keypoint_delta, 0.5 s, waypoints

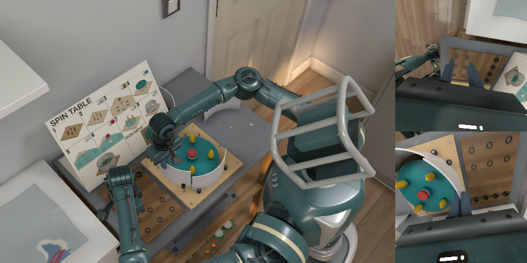R -85 1142 730, 0 100 0, -71 0 -70, 3. L -179 1116 536, 0 100 0, -65 0 76, 31. Base. Camera 1282, 2 80 60, 100 -2 0

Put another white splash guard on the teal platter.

R500517500497501497504501503 L500500500 B500500500
